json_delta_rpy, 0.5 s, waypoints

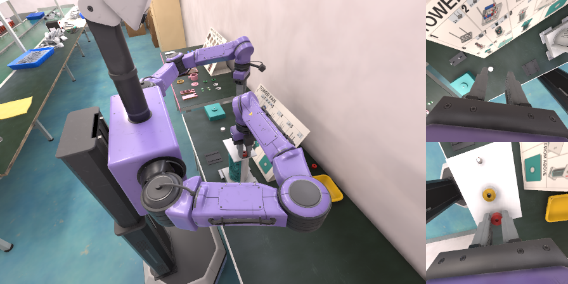R 366 -47 232, 0 -1 -100, 99 -10 0, 22. L 499 272 282, 0 -1 -100, -71 -71 1, 35. Base. Camera 113 -530 812, 19 70 -69, 94 -33 -7

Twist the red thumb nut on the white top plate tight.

{"right": {"position": {"x": 0.8, "y": 0.7, "z": -1.1}, "rotation": {"roll": 0.6, "pitch": 0.0, "yaw": -68.8}, "grip": 0.00}, "left": {"position": {"x": 0.0, "y": 0.1, "z": 0.1}}}
